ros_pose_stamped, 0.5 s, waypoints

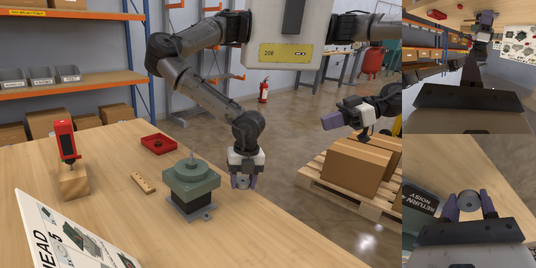R 500 -202 63, 0 0 -100, -2 100 0, 43. L 442 31 230, -4 -91 -42, 100 -4 0, 0. Base. Camera 1073 -327 467, -91 0 -41, -1 100 2
right_pose: {position: {x: 0.4996, y: -0.2016, z: 0.0630}, orientation: {x: -0.009, y: 1.000, z: -0.001, w: 0.002}}
right_gripper: {position: 0.0429}
left_pose: {position: {x: 0.4425, y: 0.0309, z: 0.2305}, orientation: {x: 0.609, y: 0.582, z: -0.388, w: 0.374}}
left_gripper: {position: 0.0000}
base: {forward: 0.0000, left: 0.0000, turn_left: 0.000}

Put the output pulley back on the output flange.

right_pose: {position: {x: 0.5123, y: -0.2804, z: 0.1857}, orientation: {x: -0.009, y: 1.000, z: -0.002, w: 0.000}}
right_gripper: {position: 0.0329}
left_pose: {position: {x: 0.4425, y: 0.0304, z: 0.2301}, orientation: {x: 0.609, y: 0.582, z: -0.388, w: 0.374}}
left_gripper: {position: 0.0002}
base: {forward: 0.0001, left: 0.0001, turn_left: 0.000}
